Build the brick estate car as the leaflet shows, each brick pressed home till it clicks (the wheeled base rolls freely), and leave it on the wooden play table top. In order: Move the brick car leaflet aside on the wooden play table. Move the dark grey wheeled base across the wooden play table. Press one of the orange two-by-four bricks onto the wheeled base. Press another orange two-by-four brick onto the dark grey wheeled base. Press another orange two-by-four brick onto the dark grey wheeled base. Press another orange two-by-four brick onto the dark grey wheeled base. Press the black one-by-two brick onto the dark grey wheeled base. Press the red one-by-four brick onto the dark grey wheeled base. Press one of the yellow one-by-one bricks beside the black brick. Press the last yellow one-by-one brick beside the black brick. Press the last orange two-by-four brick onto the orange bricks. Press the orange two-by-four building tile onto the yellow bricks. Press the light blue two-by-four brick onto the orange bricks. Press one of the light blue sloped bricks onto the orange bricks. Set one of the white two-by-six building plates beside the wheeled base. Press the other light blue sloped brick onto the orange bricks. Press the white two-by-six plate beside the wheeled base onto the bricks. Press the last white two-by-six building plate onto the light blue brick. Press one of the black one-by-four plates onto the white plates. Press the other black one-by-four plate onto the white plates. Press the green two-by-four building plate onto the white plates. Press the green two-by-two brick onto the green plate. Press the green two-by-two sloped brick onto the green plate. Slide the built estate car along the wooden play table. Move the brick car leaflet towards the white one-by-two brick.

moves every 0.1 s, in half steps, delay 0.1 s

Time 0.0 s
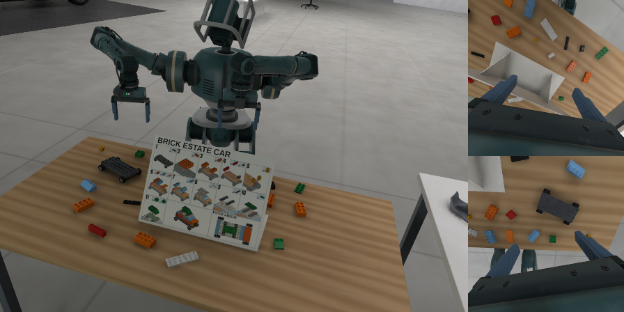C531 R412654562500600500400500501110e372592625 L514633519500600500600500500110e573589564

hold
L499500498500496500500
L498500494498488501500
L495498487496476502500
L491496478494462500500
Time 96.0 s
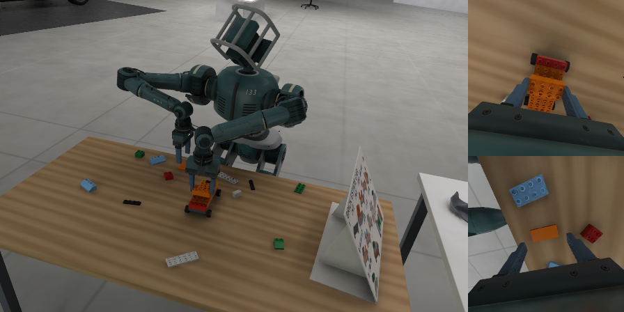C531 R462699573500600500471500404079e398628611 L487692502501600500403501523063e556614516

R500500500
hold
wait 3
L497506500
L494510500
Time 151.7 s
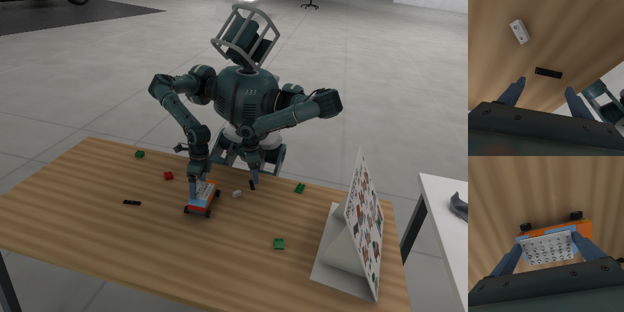C531 R481690506499600499523501597101e441619569 L536698543520598502489500599079e585605519

R500472500
hold
hold
hold
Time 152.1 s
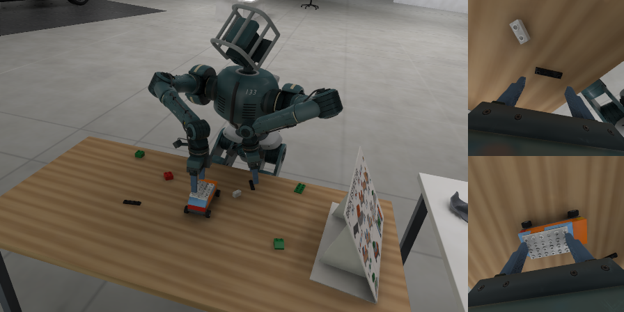C531 R481687506500600500523500597073e441617569 L536698543520598502489500599079e585605519

hold
R500502500
R500512500
R499522501
R499530504503498500500
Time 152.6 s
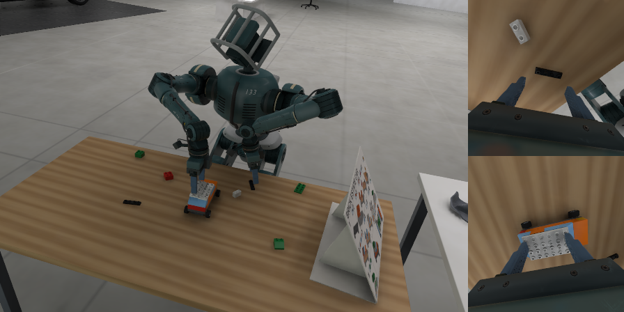C531 R481689506500600500523500597073e441619569 L536698543520598502489500599079e585605519

R499530504
R499540507506498500500
R499546507507498501500
R499546507
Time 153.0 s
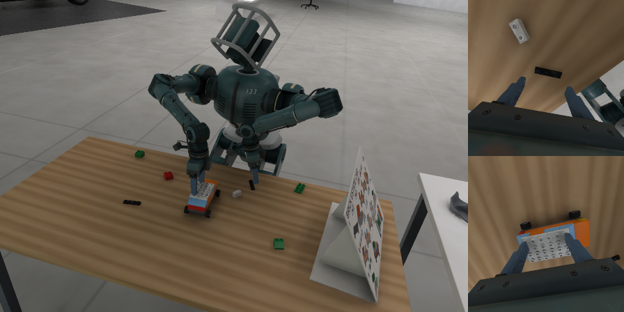C531 R481690507500600500523500597073e441619568 L536698543520598502489500599079e585605519

hold
hold
R497534506
R497522506e503502500
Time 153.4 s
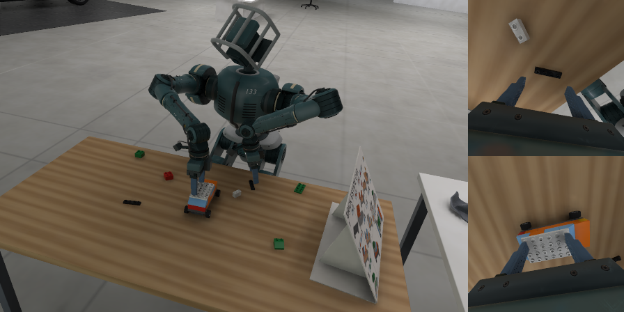C531 R481690507499600499523501597073e441619568 L536698543520598502489500599079e585605519

R499498504
R500474503504500498500
R499460499
R501464499499500499500
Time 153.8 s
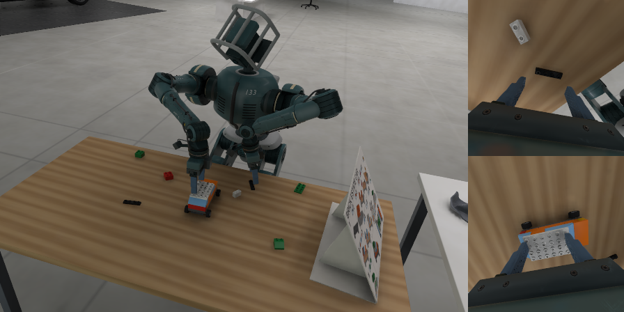C531 R481685507500600501523499597073e442617569 L536698543520598502489500599079e585605519

R501480499
R500490497
R499496499
hold
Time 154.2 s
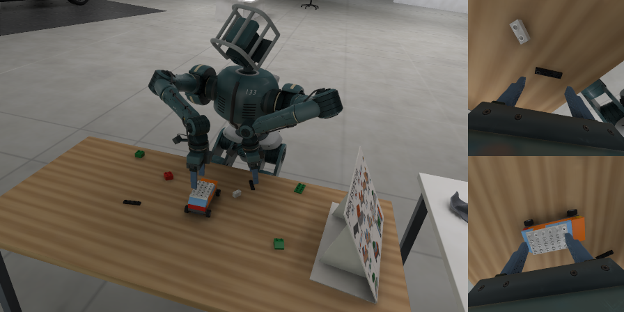C531 R481682506500600500523500597073e442615569 L536698543520598502489500599079e585605519

hold
hold
R507518525500500500460
R512532549500500500460
R510524539500500500460
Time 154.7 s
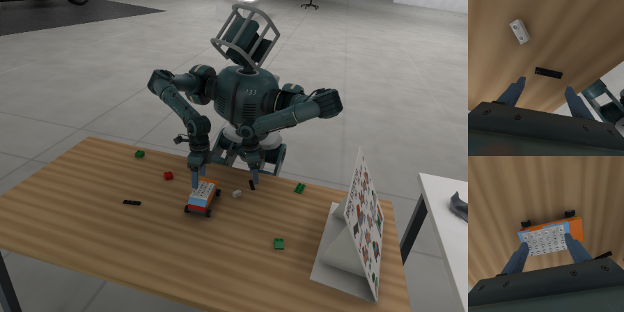C531 R483686511500600500523500597062e439615571 L536698543520598502489500599079e585605519

R504508514500500500460
R501502501500500500460
R500500500500500500460
R500500500500500500464
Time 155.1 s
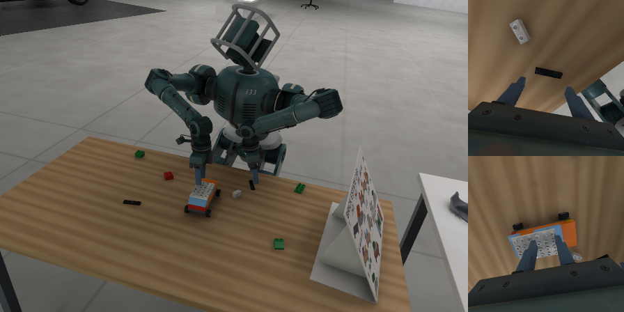C531 R483687513500600500523500597031e438615571 L536698543520598502489500599079e585605519

hold
hold
hold
hold
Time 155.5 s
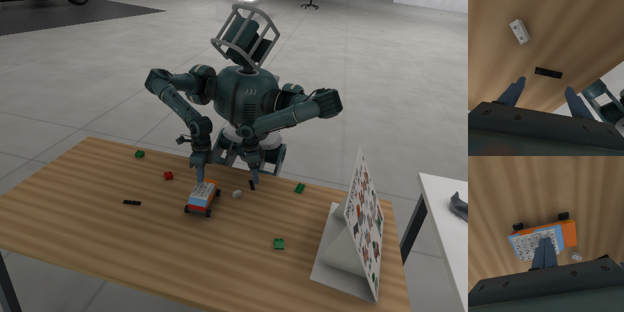C531 R483687513500600500523500597000e438615571 L536698543520598502489500599079e585605519

hold
R499508499
R499518499
R500524500
R500528503501500501500
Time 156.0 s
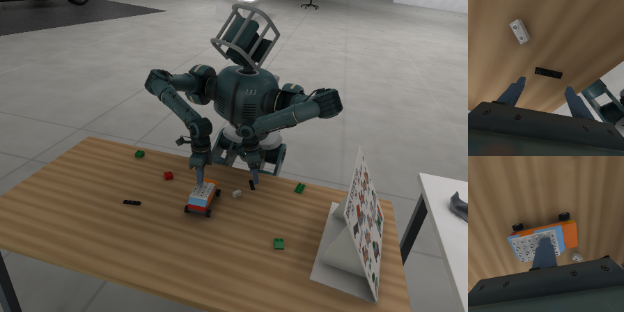C531 R483689513500600500523500597000e438617571 L536698543520598502489500599079e585605519

R499534504e505510494
R498548509504500501500
R498550509507498501500
R498552509
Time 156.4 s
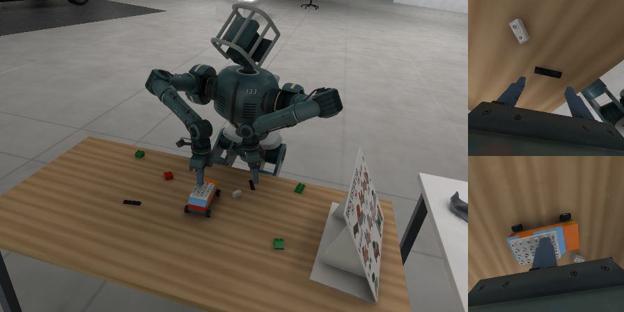C531 R483690513499600499523501597000e438616571 L536698543520598502489500599079e585605519

hold
hold
hold
hold
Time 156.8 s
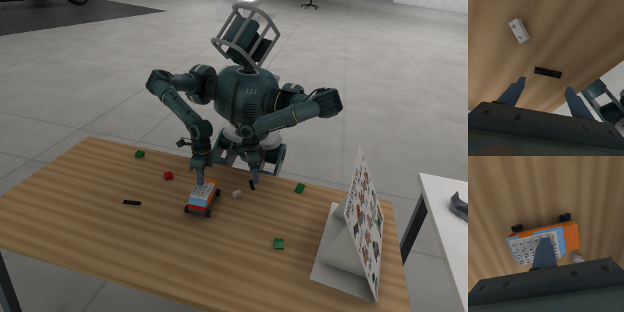C531 R483690513499600500523500597000e438616570 L536698543520598502489500599079e585605519

R499526504503500500500 L496518499e499522489
R500506500500500500500 L494536500e493542481
R500502497 L496544502
R500500500 L499542501500498500500
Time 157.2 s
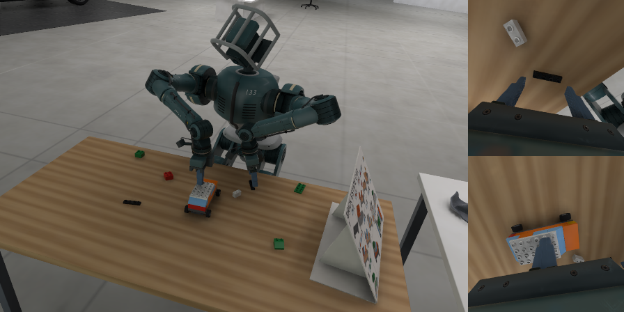C531 R483690513499600499523501597000e438616571 L535704544520598502489500599079e583612516

L499532501e491526489
L499520499500500500460e500524492
L499508499500500500460
L500504500500500500460
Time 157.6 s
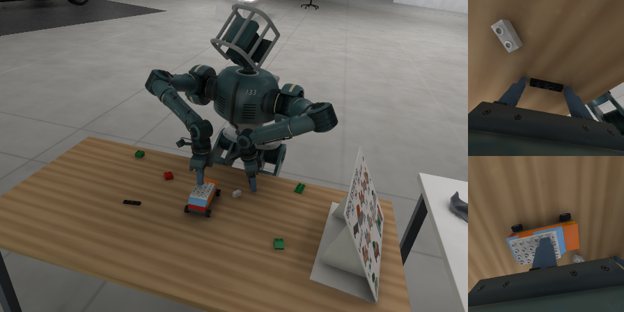C531 R483690513499600500523500597000e438616571 L535709544520598502488500599067e582616514

L500502500500500500460
L501502501500500500490
L501502501500500500490
L500502500500500500490
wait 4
R499488499500498500500 L500490500
R493476499500494500500 L499478499
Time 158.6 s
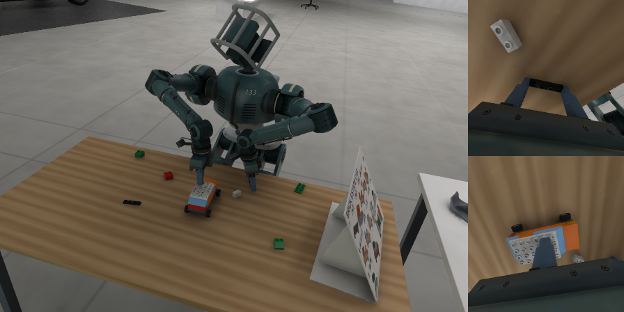C531 R483690513499600500523500597000e438616571 L535709544520598502488500599063e582616514

R471472496500478500500 L490460491500492503500
R444478493500456500540 L476448479499484501500
R416490489499434499540e456506522 L454442461499470501500
R397502488499418499540 L434444445497456503500
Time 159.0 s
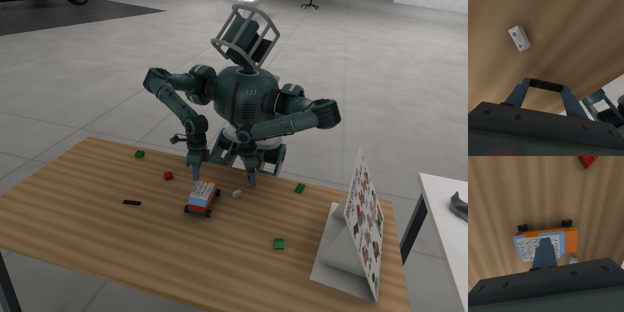C531 R475684512499600500500500600005e432615574 L532700540519598503480500598063e584611516

R389510486500410500540 L422452435499446504500
R387514484500408500540 L419460429500444503500
R389516486499408499540e464528519 L416466426500442503500e449492500
R387518487499408499540e470528516 L414468428499442501500
